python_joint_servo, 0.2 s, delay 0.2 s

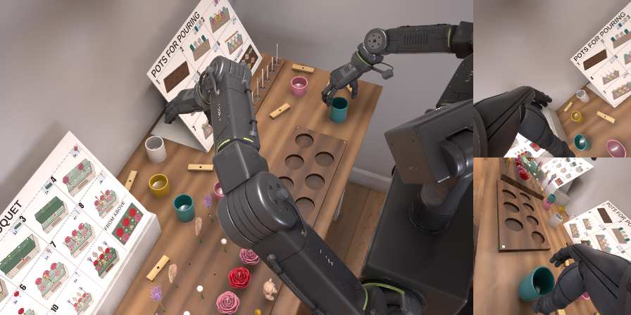R joints 52 112 -77 104 138 -45 -72, 328 -502 880, 0 0 -100, 76 65 0, 67, tips 13 0 105, 20 79 105, 5 79 105, -8 33 55, -18 33 50. L joints 133 -2 -116 71 105 -68 69, 562 -87 1133, 0 0 -100, -100 0 0, 81, tips 13 10 103, 18 -89 104, 3 -90 105, -11 -90 102, -24 -88 86. Torso joints 659. Base. Camera 148 532 1993, 27 -53 -81, -91 -41 -4
right.servo_j([0.906, 1.962, -1.352, 1.822, 2.404, -0.787, -1.261])
right.gripper.move(0.067)
right.move_thumb(0.013, 0.000, 0.105)
right.move_index(0.020, 0.079, 0.105)
right.move_middle(0.005, 0.079, 0.105)
right.move_ring(-0.008, 0.033, 0.055)
right.move_little(-0.018, 0.033, 0.050)
left.servo_j([2.321, -0.038, -2.017, 1.240, 1.832, -1.186, 1.203])
left.gripper.move(0.081)
left.move_thumb(0.013, 0.010, 0.103)
left.move_index(0.018, -0.089, 0.104)
left.move_middle(0.003, -0.090, 0.105)
left.move_ring(-0.011, -0.090, 0.102)
left.move_little(-0.024, -0.088, 0.086)
torso.move(0.659)
base.move(0.000, 0.000, 0.000)

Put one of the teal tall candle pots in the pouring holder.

right.servo_j([0.904, 1.931, -1.404, 1.809, 2.411, -0.736, -1.289])
right.move_thumb(0.012, -0.001, 0.104)
right.move_middle(0.005, 0.080, 0.105)
left.servo_j([2.320, -0.038, -2.017, 1.239, 1.832, -1.186, 1.203])
